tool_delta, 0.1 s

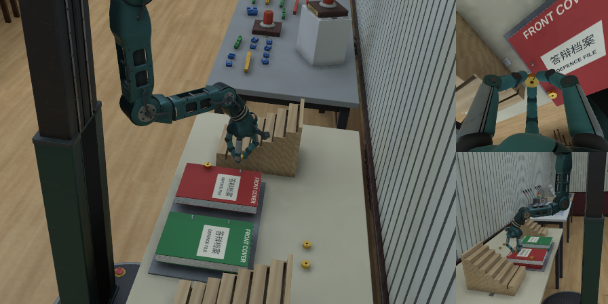R 97 1040 1480, 0 100 0, -94 0 -33, 19, tips 0 -18 152, 15 9 152, -16 9 152. Base. Camera 1900, 3 57 82, 100 -6 0

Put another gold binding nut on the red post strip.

R499499509500500500485t500509496i488494494m514491492 B500500500
